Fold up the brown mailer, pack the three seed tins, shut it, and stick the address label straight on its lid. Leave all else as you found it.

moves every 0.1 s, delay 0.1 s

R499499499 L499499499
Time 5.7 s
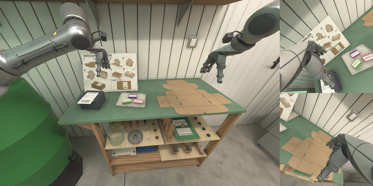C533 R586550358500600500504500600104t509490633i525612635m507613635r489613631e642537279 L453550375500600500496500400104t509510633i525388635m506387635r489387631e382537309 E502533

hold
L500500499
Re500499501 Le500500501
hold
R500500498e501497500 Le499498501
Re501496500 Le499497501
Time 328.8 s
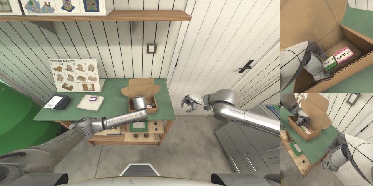C548 R577643336484598492458500591017t515527634i517575635m507547580r489544571e652577251 L503673362500600500510500401036t513485634i517412635m507454574r489457565e426630295 E500548

Lr500500504
Lm500499503
hold
Lr500500501
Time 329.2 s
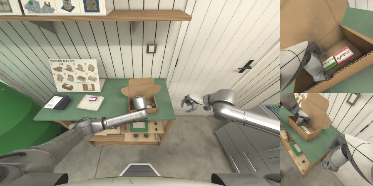C548 R577643336484598492458500591017t515527634i517575635m507547580r489544571e652577251 L503673362500600500510500401047t512492634i516406635m507453580r489457571e426630295 E500548

hold
L499495499
L499485499
L499474499e500492509
L499461498e500489513
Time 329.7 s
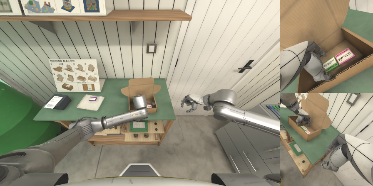C548 R577643336484598492458500591017t515527634i517575635m507547580r489544571e652577250 L502667362500600500510500401047t512492634i516406635m507453580r489457571e426629296 E500548

L497453498500499500500e501488515
L491452498500497500500e499488513
L481458496499495500500e494490508
L465474492499491500500e484497498
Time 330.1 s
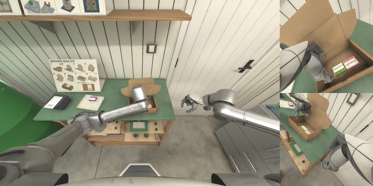C548 R577643336484598492458500591017t515527634i517575635m507547580r489544571e652577250 L498648361501600500515500401047t512492634i517406635m507453580r489457571e423624301 E500548

L452490490500487501500e476504489
L447497489500486501500e474506484
L447500489499486501500e473506482
L448501489499486501500e474504481
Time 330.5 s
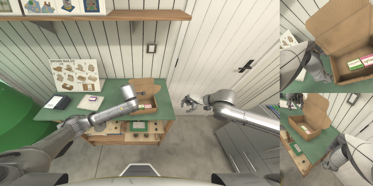C548 R578643336484598492458500591017t515527634i517575635m507547580r489544571e653577251 L477645357501600500534500406047t512492634i517406635m507453580r489457571e412626294 E500548

L448501491500485501500e475503480
L448501494500484500500e476502482
L448501499499484500500e478500485
L449501507499483501500e484497491
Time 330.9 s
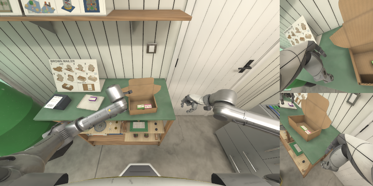C548 R578643336484598492458500591017t515527634i517575635m507547580r489544571e653577251 L455646355501600500555499416047t512492634i517406635m507453580r489457571e401627286 E500548

L452501515500482501500e489495497
L455501520500481501500e493495502
L457501522500481501500e496494505
L457500522501482501500e497493507
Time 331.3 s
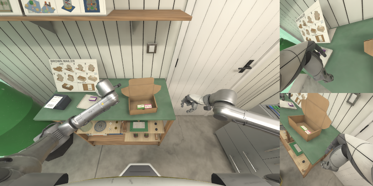C548 R578643336484598492458500591017t515527634i517575635m507547580r489544571e653577250 L435646363501600499576499435047t512492634i517406635m507453580r489457571e397625285 E500548

L457499522501482501500e498492509
L457500522500482501500e499491511
L457500522500482501500e500490513
L457500523501482501500e501489514
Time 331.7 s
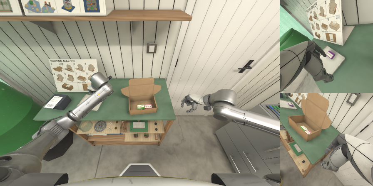C548 R578643336484598492458500591017t515527634i517575635m507547580r489544571e653577250 L417646373500600499590499457047t512492634i517406635m507453580r489457571e396621289 E500548

L458500522501482500500e502488515
L461500520501483500500
L466500518501486501500
L475500513501490501500
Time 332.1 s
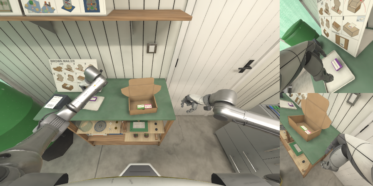C548 R578643336484598492458500591017t515527634i517575635m507547580r489544571e653577250 L400647383501600499598499481047t512492634i517406635m507453580r489457571e397616296 E500548

L484500507501493501500
L492500502
hold
hold
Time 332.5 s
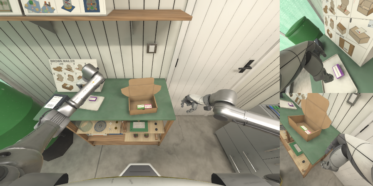C548 R578643336484598492458500591017t515527634i517575635m507547580r489544571e653577250 L396647385500600500599500487047t512492634i517406635m507453580r489457571e398615297 E500548

hold
L500508499
L500518499
L500528499
L501535499e505507496
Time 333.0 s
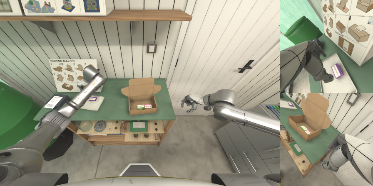C548 R578643336484598492458500591017t515527634i517575635m507547580r489544571e653577250 L396652385500600500599500487047t512492634i517406635m507453580r489457571e399617296 E500548

L501536498
L500531498
L500523498
L500516498
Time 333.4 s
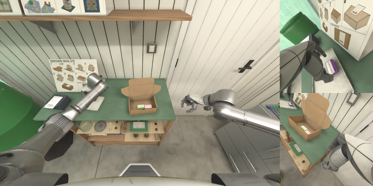C548 R578643336484598492458500591017t515527634i517575635m507547580r489544571e653577250 L396667385500600500599500487047t512492634i517406635m507453580r489457571e402620294 E500548

L500513498
L499511499
L499506499500501500500
hold
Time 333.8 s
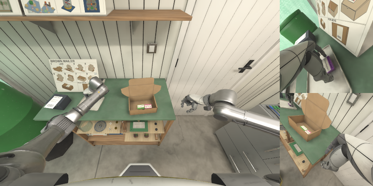C548 R578643336484598492458500591017t515527634i517575635m507547580r489544571e653577250 L396673385500600500599500487047t512492634i517406635m507453580r489457571e403622294 E500548

hold
hold
Lt500499500i500504500
Lt501496500i500507500
Lt501492500i499510500
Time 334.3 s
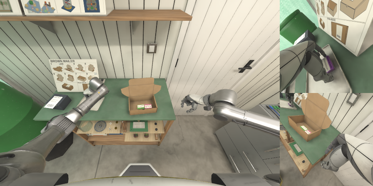C548 R578643336484598492458500591017t515527634i517575635m507547580r489544571e653577250 L396673385500600500599500486045t512492634i517408635m507453580r489457571e403622294 E500548

Lt502491500i500505500
Lt501491500i500505500
Lt500498500i501506500r500500499
Lt499493499i501514498m500500497r500500497
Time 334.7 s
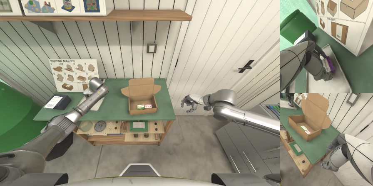C548 R578643336484598492458500591017t515527634i517575635m507547580r489544571e653577250 L396673385500600500599500486037t513486634i516413636m507453580r489457571e403622294 E500548

Lt500486498i502519497
L500495499t500484498i501516497m500500496r500500497
L500487499t501481498i501516498m500500497r500500497
L499479499t501482498m500500497r500500497
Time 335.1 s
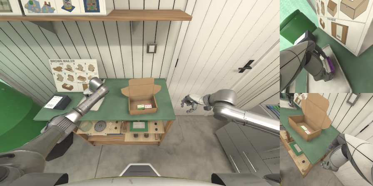C548 R578643336484598492458500591017t515527634i517575635m507547580r489544571e653577250 L397672385500600500599500486037t512487634i516417635m507453576r489457568e402621294 E500548

L499472499t501482498m500500497r500500497
L500472499t501482498i502517497m500500497r500499497
L499477499t501482498m500500497r500499497e495492506
L499485499t501482498m500500497r500499497e496493505
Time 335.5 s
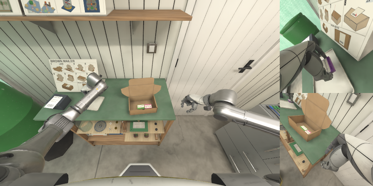C548 R578643336484598492458500591017t515527634i517575635m507547580r489544571e653577250 L397661385500600500599500486036t512487634i516416635m507453572r489456564e399619295 E500548

Lt501482498m500500497r500499498
Lt501482498m500499498
Lt501482498m500499498r500498499
Lt501482498m500499499
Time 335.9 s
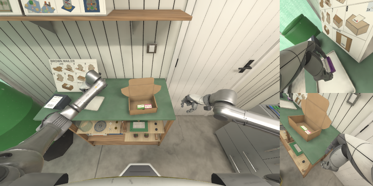C548 R578643336484598492458500591017t515527634i517575635m507547580r489544571e653577250 L396658385500600500599500486037t512487634i516416635m507452568r489454561e399618295 E500548

L500493499t501482498
L500481499t501482498
L507475494500503500500t501482498
L519478487500509500500t501482498
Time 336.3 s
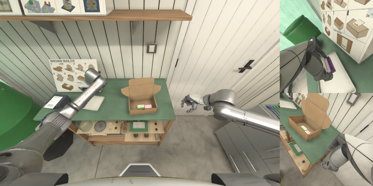C548 R578643336484598492458500591017t515527634i517575635m507547580r489544571e653577250 L398652384500600500599500484037t512487634i516416635m507452568r489453560e398617295 E500548

L529486482499514500500t501482498
L536494479499517501500t501482498e496508488
L539499477499518501500t501482498e497508488
L539500477498518500500t501482498
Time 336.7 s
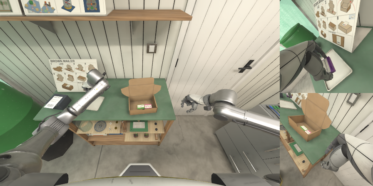C548 R578643336484598492458500591017t515527634i517575635m507547580r489544571e653577250 L413648376498600500592502461037t512487634i516416635m507451568r489453560e396621290 E500548

R499499499 L539500477498518500500t501482498
L539501477499519500500t501482498
L539501477499519500500t501482498
L539500477498518500500t501482498e501504495
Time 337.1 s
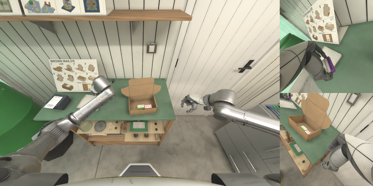C548 R578643336484598492458500591017t515527634i517575635m507547580r489544571e653577250 L430648366497600499577502437037t512487634i516416635m507451568r489453560e396625285 E500548

L539500477498518500500t501482498e502503498
L539500477499518500500t501482498e504504498
L541500480499518500500t501482498e507504501
L543500485499519500500t501482498e511502506
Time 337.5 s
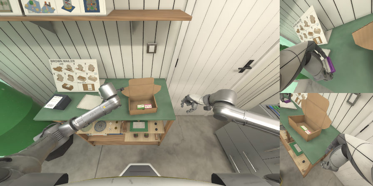C548 R578643336484598492458500591017t515527634i517575635m507547580r489544571e653577251 L448648357495600499558502418037t512487634i516416635m507451568r489453560e398626285 E500548

L546500492498519500500t501482498e516501512
L550500499498518500500t501482498e522499518
L551500505499517500500t501482498e525497522
L552500509499517499500t501482498e527495522
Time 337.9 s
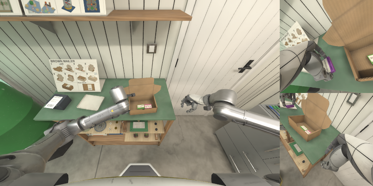C548 R578643336484598492458500591017t515527634i517575635m507547580r489544571e653577251 L469648356493600499533501406037t512487634i516416635m507451568r489453560e407626292 E500548

L550504510499516499500t501482498e527495520
L546511508500515500500t501482498e525497515
L534524506500511499500t501482498e517502506
L517538503500506499500t501482498e507507495
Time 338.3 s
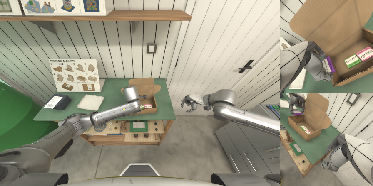C548 R577643336484598492458500591017t515527634i517575635m507547580r489544571e652577250 L488654360492600499513500401037t512487634i516416635m507451568r489453560e417625298 E500548

L504542500t501482498e501510488
L499535499t501482498e500509489
L498527499t501482498e500507492
L499520499t501482498e500505494
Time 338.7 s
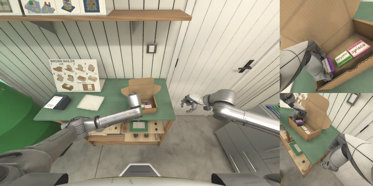C548 R577643336484598492458500591017t515527634i517575635m507547580r489544571e653577251 L490670360492600499511500401037t512487634i516416635m507451568r489453560e418628294 E500548

L499513499t501482498
Lt501482498
Lt501482498
Lt501482498
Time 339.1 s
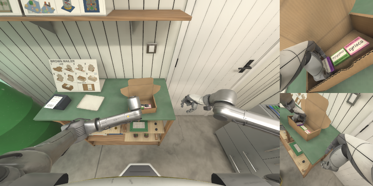C548 R577643336484598492458500591017t515527634i517575635m507547580r489544571e652577250 L490673360493600499511500401037t512487634i516416635m507451568r489453560e418629293 E500548

Lt501482498
Lt501482498e506508492
L500499499t501482498e517521478
Lt501482498e527527469
Lt501482498e532527466
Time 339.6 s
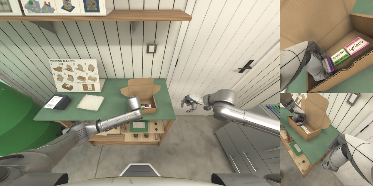C548 R578643336484598492458500591017t515527634i517575635m507547580r489544571e653577250 L490673360493600499510499401037t512487634i516416635m507451568r489453560e424637285 E500548

L499500499501500500500t501482498e536524467
Lt501482498e550528458
Lt501482498e547519464
L499499498t501482498e531508479
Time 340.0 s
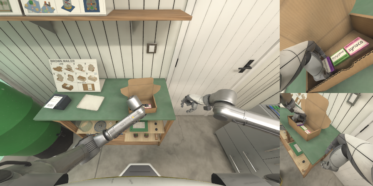C548 R577643336484598492458500591017t515527634i517575635m507547580r489544571e652577251 L490673360494600499510499401037t512487634i516416635m507451568r489453560e441645270 E500548

Lt501482498e514503491
L498500499t501482498
Lt501482498
Lt501482498
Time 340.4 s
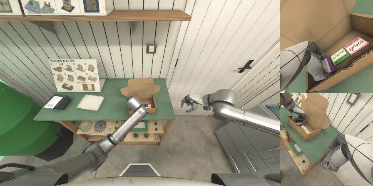C548 R577643337484598492458500591017t515527634i517575635m507547580r489544571e652577251 L490673360493600499510500401037t512487634i516416635m507451568r489453560e444646268 E500548

Rt500499500 Lt501483498
Rt500502501i499497500 Lt501492499i501508499
Rt500504500i500495499 Lt500501500i500499500e495498506
Rt501518496i502482495m500500498r500500498
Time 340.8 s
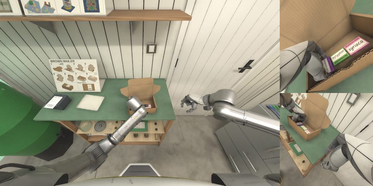C548 R577643336484598492458500591016t515528634i516573635m507547580r489544571e652577251 L490673360493600499511500401038t512488634i517416635m507451568r489453560e443646269 E500548

Rt500501500i500499500m500500501r500499500
Rt500508498i501494499m500500499r500500499 Lt500501500i500499500
Rt499493502i499508503m500500501r500500501
Lt499505500i500494500m500500501r500501501
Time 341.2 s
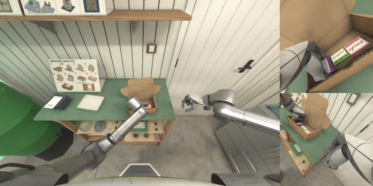C548 R577643336484598492458500591002t516537633i518564634m507547579r489543570e652577251 L490673360493600499510500401041t512490634i516414635m507451568r489453560e442646269 E500548

Ri499506501 Lt499508500i500489500m500501506r500502505
Lt499510500i500488500r500503507
Lt499509500i500491500m500500507r500502507
Lt499507499m500500506r500501505
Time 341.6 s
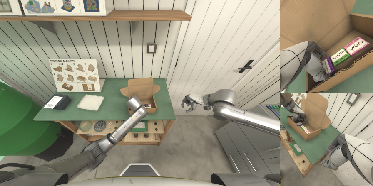C548 R577643336484598492458500591012t515531634i517571635m507547580r489543571e652577251 L490673360493600499511500401055t511499634i516402635m507453574r489456566e442646269 E500548

Lm500501505r500500503
Lr500500502e497498504
Le494497507
R499498499 L499492499m500500501e491496510
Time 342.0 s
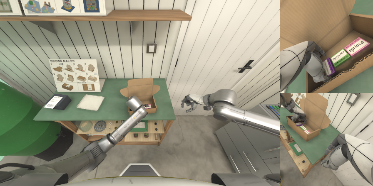C548 R577643336484598492458500591012t515530634i517571635m507547580r489543571e652577251 L490673360493600499511500401061t510503633i516399636m507453579r489457571e441646270 E500548

L499481498500500498500t500499500e488494514
R494499502500501501500 L499467497500499497500e482490522
R486500506499503502500 L499456496500500497500t500498501e477484531
R476500512498505503500 L492453495501503496500e473484525
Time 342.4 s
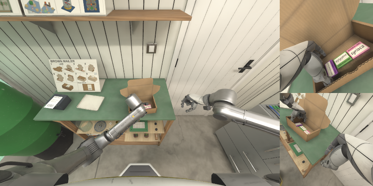C548 R576643338483598492459500591012t515530634i517571635m507547580r489543571e651580253 L490663360496600500511501401060t510502633i516399636m507453580r489457571e433641279 E500548

R467500518498506504500 L483456493503507496500t500498500e477493507
R460500521498508506500 L474467492505511496500t501498500e473499492
R458500521498509506500 L468482491506514497500
R457501522498509506500 L465491491507516498500t500499500
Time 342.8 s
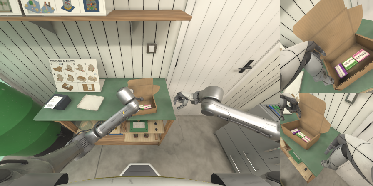C548 R561643346474596490469501595012t515530634i517571635m507547580r489543571e642596264 L482647357502600507499507400058t510500634i516399636m507453580r489457571e419640276 E500548

R457501523498509506500 L464494491508517498500
R458501523498509506500 L465494491508517497500
R458501522498509507500 L465494491507516497500
R464505518498507506500 L465495491507516498500
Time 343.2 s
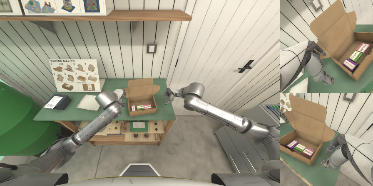C548 R542644357464593490482503598012t515530634i517571635m507547580r489543571e628610277 L468644354508598517474518405057t510499634i516399636m507453580r489457571e397636265 E500548

R474510513499505504500 L465495491508516498500
R485514507500504502500 L467496494508516497500
R495515502 L470497499506517496500
R500512499 L475500510504517495500
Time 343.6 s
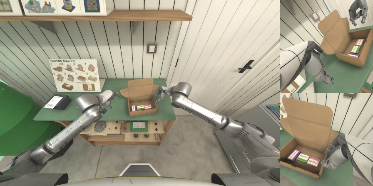C548 R532649362458590491489505599012t515530634i517571635m507547580r489543571e620617280 L454642352516596525452529417057t510499634i516399636m507453580r489457571e376624254 E500548

R501506499 L482505523502517494500
L488508533499516493500
L493509538497515493500
L496507535498512494500
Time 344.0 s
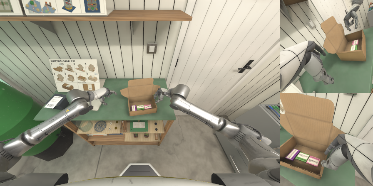C548 R532651362458591492489504599012t515530634i517571635m507547580r489543571e620618279 L448645362530593520436535432057t510499634i516399636m507453580r489457571e365605267 E500548

L497504526499508496500
L498501514499504497500
hold
hold
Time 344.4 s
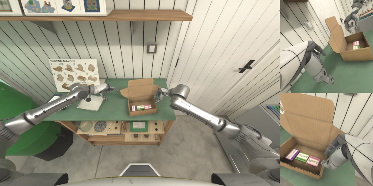C548 R532651362458591492489504599012t515530634i517571635m507547580r489543571e620618278 L447647371537592514431538438057t510499634i516399636m507453580r489457571e366599275 E500548

hold
hold
hold
hold
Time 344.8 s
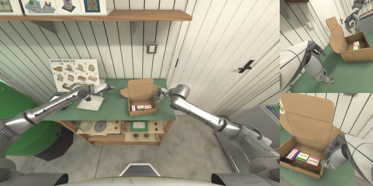C548 R532651362458591492489504599012t515530634i517571635m507547580r489543571e620618279 L447647372537592514431538438057t510499634i516399636m507453580r489457571e366599275 E500548

R501499499 L502499499
hold
hold
R501500499
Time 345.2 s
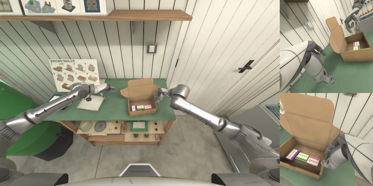C548 R532651362458591492489504599012t515530634i517571635m507547580r489543571e620618279 L447647372537592514431538438057t510499634i516399636m507453580r489457571e366599275 E500548

R501505499500499500500
R500510498 L502499498
R500512498500499500500 L508501496500501499500
R500512498500499500500 L514503493500502498500
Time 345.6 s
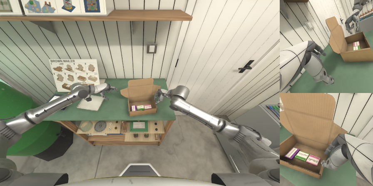C548 R533655362459591491488504599012t515530634i517571635m507547580r489543571e619619278 L449648371538591514431538439057t510499634i516399636m507453580r489457571e366600276 E500548

R500511498500499500500 L517503490499501498500
R501511498500499500500 L516503486499501498500
R501511497 L512503481
Ri499502501 L509502478502500500500
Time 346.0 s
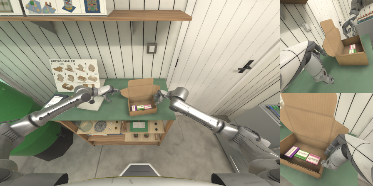C548 R533657363458591492486503599012t515531634i517570635m507547580r489543571e619620278 L455649366540591513431539439057t510499634i516399635m507453580r489457571e367603274 E500548

Rt500499500 L509503477504498501500
L511505477506498500500
L516505478509497500500
Ri498503501 L520504481510497501500
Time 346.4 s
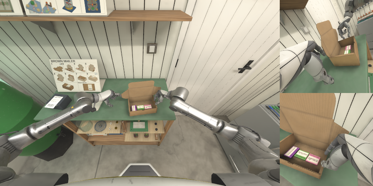C548 R533657363458591492486503599012t515530634i517569635m507547580r489543571e619620278 L460651357539589522433545441057t510499634i515399635m507453580r489457571e369613262 E500548

R501511497 L523501487509496501500
Ri498504501 L525499493507496500500
L526496500504496500500i502499500
R501511497498500500500 L525494506501495500500
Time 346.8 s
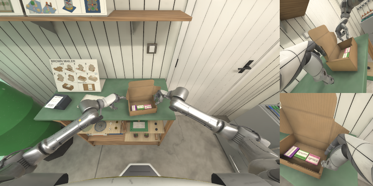C548 R533657363458591492486502599012t515530634i517570635m507547580r489543571e619620278 L469650354537587534436550441056t510499634i516401636m507453580r489457571e381629255 E500548

Ri498505501 L523493511500493500500
L522494514501491501500i500497500
R500511497 L521496517501490501500
L518498519500490500500i500496499
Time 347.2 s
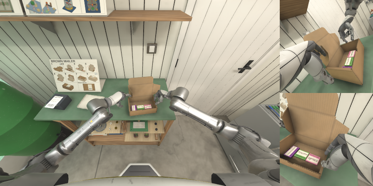C548 R533657363458590492486502599012t515530634i517570635m507547580r489543571e619620278 L478648360532587538444550434056t510499634i517401636m507453580r489457571e398640256 E500548

Ri498506502 L514500520500491500500i500496499
Rt500500501 L511501520501492500500i499495499
L508501518501493500500
Ri497507501 L506501516500494501500i499495499
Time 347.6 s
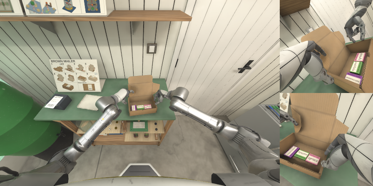C548 R532657363458590492486502599011t515531635i517569636m507547580r489543571e619620278 L483649368528586542452550428056t510499634i517400636m507453580r489457571e412645259 E500548

Ri497507501 L503501510i499495499
Rt500499500
Ri498508501
L499500499
